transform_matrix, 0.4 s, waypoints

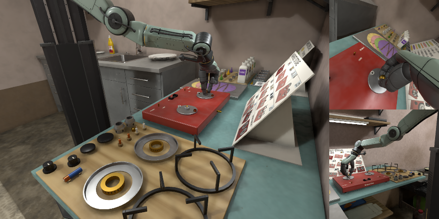R 259 661 84, 0 0 -100, -66 75 0, 10, tips 20 42 148, 31 70 150, 8 71 150, -14 49 76. Base. Camera 1005 258 373, -88 21 -43, 26 97 -4
matrix: -0.749 -0.663 0.000 0.259 -0.663 0.749 -0.002 0.661 0.001 -0.002 -1.000 0.084; gripper: 0.010; thumb: 0.020 0.042 0.148; index: 0.031 0.070 0.150; middle: 0.008 0.071 0.150; ring: -0.014 0.049 0.076
base: 0.000 0.000 0.000

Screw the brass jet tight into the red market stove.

matrix: -0.939 -0.343 -0.003 0.259 -0.343 0.939 -0.003 0.661 0.003 -0.002 -1.000 0.085; gripper: 0.000; thumb: 0.021 0.060 0.142; index: 0.029 0.061 0.147; middle: 0.008 0.061 0.145; ring: -0.014 0.050 0.071
